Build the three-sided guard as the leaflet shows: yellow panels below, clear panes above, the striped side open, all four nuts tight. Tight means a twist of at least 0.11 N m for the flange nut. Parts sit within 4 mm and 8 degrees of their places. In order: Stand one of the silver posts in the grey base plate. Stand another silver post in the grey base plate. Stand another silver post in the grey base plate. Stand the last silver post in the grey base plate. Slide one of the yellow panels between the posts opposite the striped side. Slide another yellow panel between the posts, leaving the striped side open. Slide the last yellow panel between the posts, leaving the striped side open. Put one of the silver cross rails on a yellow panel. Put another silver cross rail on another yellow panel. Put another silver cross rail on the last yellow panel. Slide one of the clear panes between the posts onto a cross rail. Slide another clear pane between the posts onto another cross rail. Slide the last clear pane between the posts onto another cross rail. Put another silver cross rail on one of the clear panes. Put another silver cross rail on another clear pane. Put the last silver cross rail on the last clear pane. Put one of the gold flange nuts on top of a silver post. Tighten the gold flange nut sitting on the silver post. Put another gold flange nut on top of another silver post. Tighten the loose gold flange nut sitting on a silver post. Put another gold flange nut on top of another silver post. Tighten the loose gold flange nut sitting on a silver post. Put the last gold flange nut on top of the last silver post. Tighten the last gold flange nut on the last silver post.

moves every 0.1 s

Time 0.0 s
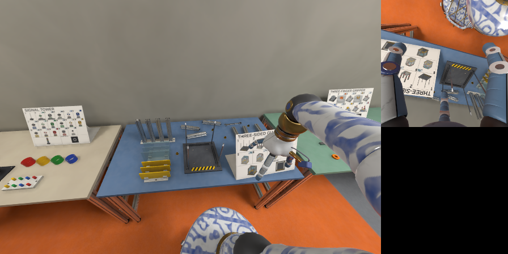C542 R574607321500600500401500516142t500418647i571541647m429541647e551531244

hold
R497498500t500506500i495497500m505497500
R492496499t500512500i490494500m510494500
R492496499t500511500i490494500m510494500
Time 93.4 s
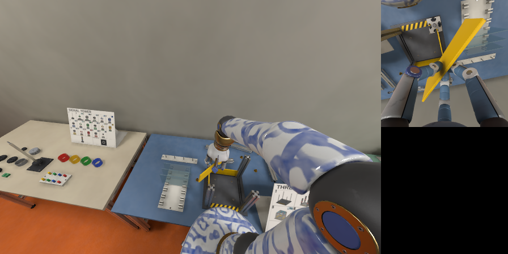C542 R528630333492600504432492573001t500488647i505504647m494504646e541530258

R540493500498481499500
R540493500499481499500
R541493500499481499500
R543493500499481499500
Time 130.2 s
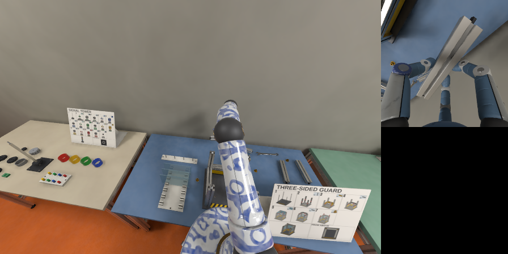C542 R556654402502600507485493599028t500473647i515513644m484513644e530570325

R512467458497470498500
R513473454497469498500
R513479451497470498500t500512496i496492497m504493498
R514483449497471498500i495493497m505494498
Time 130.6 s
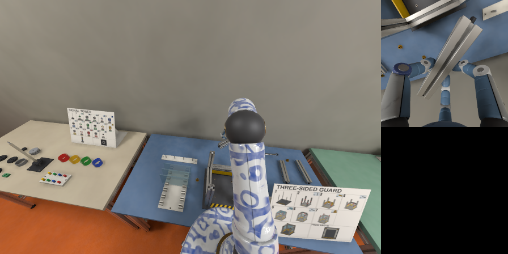C542 R561644383502600505444497583028t500473647i515513644m484513644e533552311

R515486448498471497500
R515487448498472497500
R515488448498473497500
R515488448498474498500
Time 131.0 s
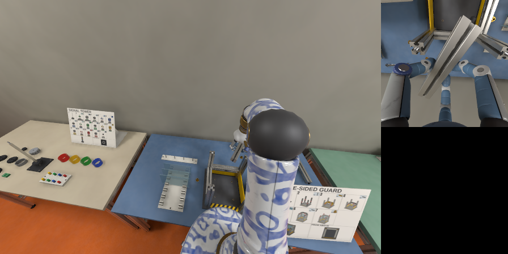C542 R567639361504600505416500554028t500473647i515513644m484513644e538539293

R515488447498476498500
R515490448499478498500
R515495448499479498500
R514501452499482498500
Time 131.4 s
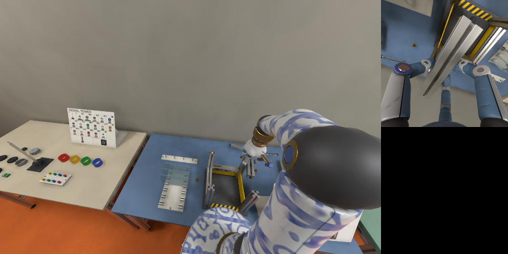C542 R573636339504600506403503525028t500473647i515513644m484513644e543532273

R510509466499487499500
R505514481499492499500
R502511492
R501505497
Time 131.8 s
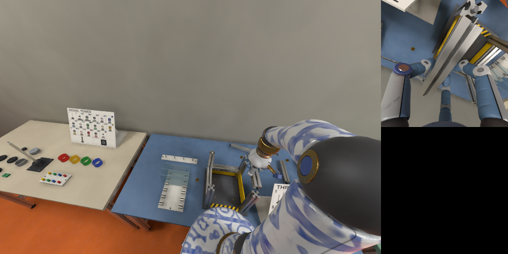C542 R576641332505600506401504515028t500473647i515513644m484513644e544531267

hold
hold
hold
R500501501
R500503501500500499500
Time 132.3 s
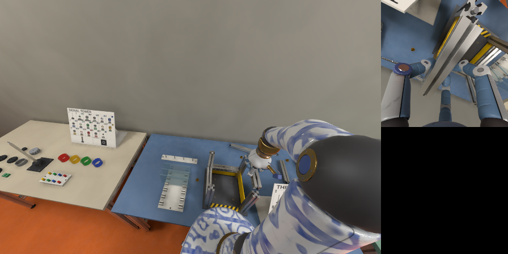C542 R576641332505600506401504515028t500473647i515513644m484513644e544531268

R499504501t500511496m504493497
R499504500
R500506500
R500507500501500500500
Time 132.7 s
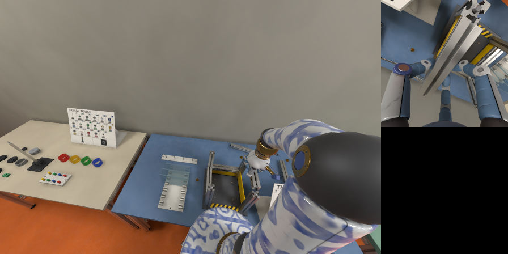C542 R576644332506600506401505515028t500473647i514513644m484513644e544531270

R500506499
R500504498
R500503498
R500503498
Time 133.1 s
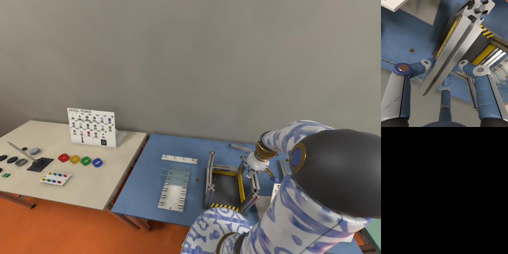C542 R576646332505600507401504515028t500473647i514513644m484513644e544532271

R500503499498500500500
R500505501496500500500
R500508502495500500500
R500509502496500501500e495506519
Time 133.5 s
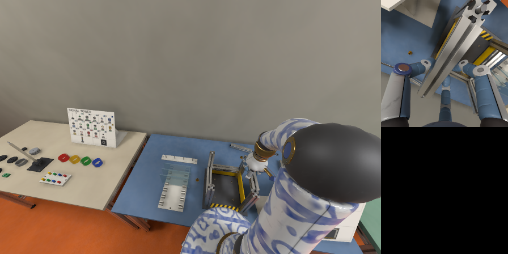C542 R576649332505600502401505515028t500473647i514513644m484513644e544533276

R500506501498500501500e496504513
R500501501499500500500e499502504
hold
hold
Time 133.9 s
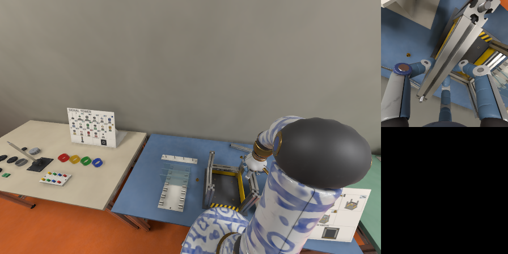C542 R576650332505600499401505515028t500473647i514513644m484513644e543534279

R500509500
R500519500
R500528500
R500532499
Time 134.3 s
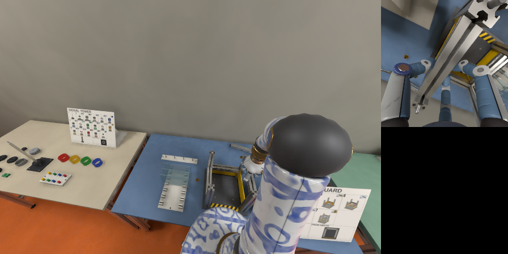C542 R576658332505600499401505515028t500473647i514513644m484513644e543536285

R500534499
R500534500
R500535500
R500533500m504492497
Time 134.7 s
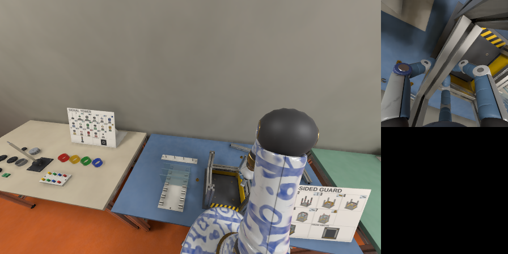C542 R576673332505600499401505515028t500473647i514513644m484513644e545542298

R500528500
R500522500
R500516499
R500511500
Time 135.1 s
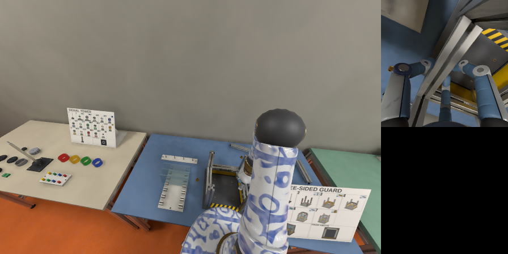C542 R576684332505600499401505515028t500473647i514513644m484513644e549548305

R500508500
R500507500
R500504500
hold
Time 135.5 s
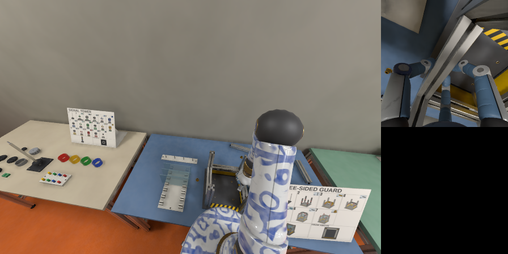C542 R576687332505600500401505515027t500473647i514513644m484513644e551550308

hold
Rt500506498i498496499m502496499
Rt500499500i499500500m501500500
Ri501501500m499500500
R500500500t500499500i502501500m498501500
Rt500498500i503501500m497501500
R500498500t500497500i503501500m497501500
R500488500t500492499i511504501m490504501
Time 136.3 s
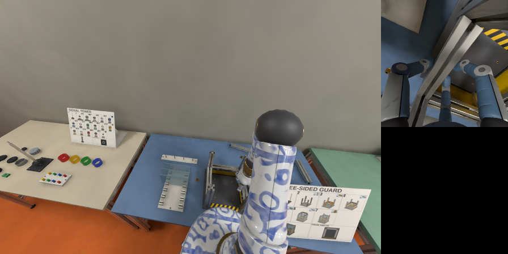C542 R576687332505600500401505515033t500470647i516514644m482514644e551549307

R500476500t500504500i504497503m496498503
R496462500500501500500e479479474
R490452501500503500500t500512500i499497501m501497501
R476450502500507500500t500506500i497498500m504497500
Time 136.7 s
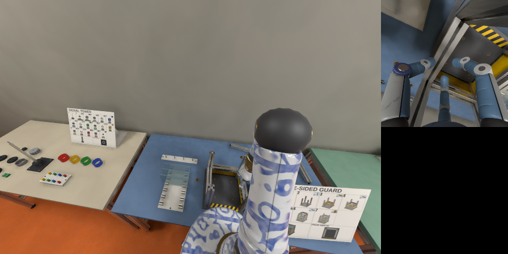C542 R574672332505600500402505517035t500474647i521512647m477513647e544541296

R464456504499512500500t500501499i497498499m503498499
R452468506499518501500t500503498i492495497m508496497
R444479507499523501500t500501500i499499500m501499500
R439489506500527501500t500506499i495497498m505497498
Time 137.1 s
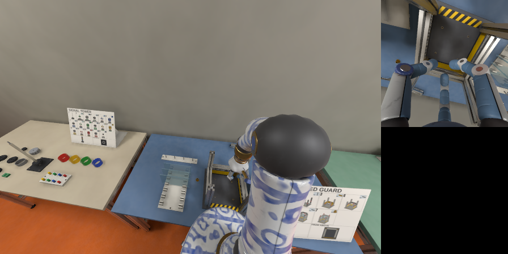C542 R555658334504600499409504541024t500478645i516509645m483510645e535535282

R438496506500530501500t500508497i492496496m508495496
R438501507500532502500t500499501i503502501m498501501
R437502507500532502500e472506502
R437503507501532502500i507504503e470507501
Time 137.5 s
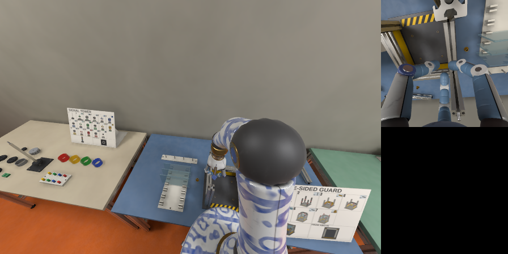C542 R529657337503600498436503576022t500480646i516509645m484509645e525536281

R437503506501533502500e469508501
R438504506501533502500
R437505507501531501500
R437508506501529501500
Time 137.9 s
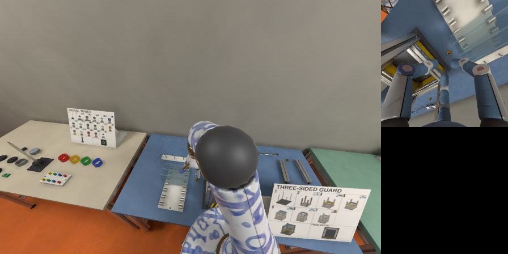C542 R503659340502600499477501597027t500478647i519511646m481511646e511540282

R439512506502526501500
R445519505502522502500
R452525505501517502500e464525505
R468526504501510501500e473522506
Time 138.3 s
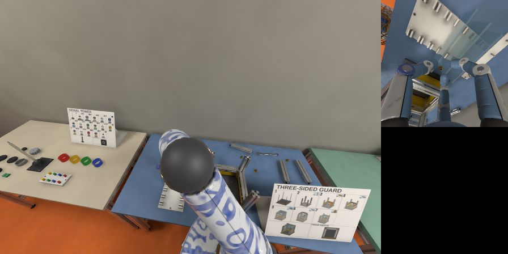C542 R480666343501600500510500600028t500478647i519511646m481511646e495549283

R484523502501505501500e484516507
R495514500
hold
hold
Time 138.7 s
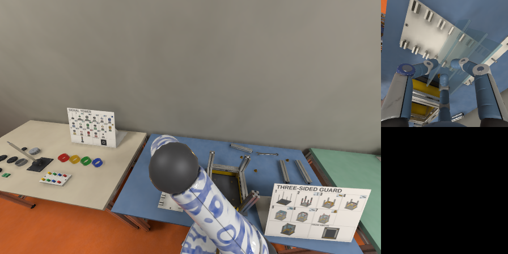C542 R476672343500600501514499599028t500478647i519511646m481511646e491554285

R500500500500500500500
hold
R500501500
R500507500
R501513500500501500500t500503500i498499500m502499500
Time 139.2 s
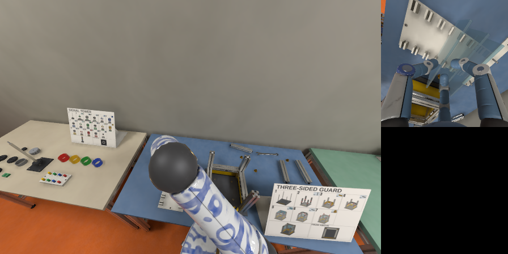C542 R476674343501600501514499599027t500478647i519511646m481511646e491554285

R500517500t500505500i496498500m504498500
R500518500t500505500
R500517500t500505500i496498500m504498500
R500513500500500500500t500505500i496498500m504498500
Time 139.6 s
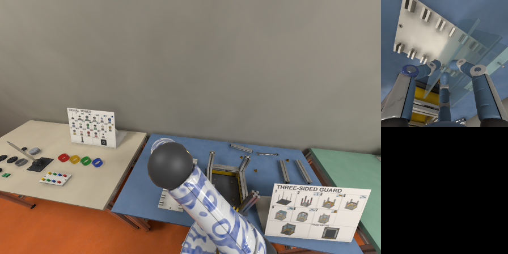C542 R476681343501600501515499599017t500484647i515509646m485509646e488558288

R500507500t500505500i496498500m504498500
R500502500t500505500i496498500m504498500
Rt500505500i496497500m504497500
Rt500501500i496497500m504497500
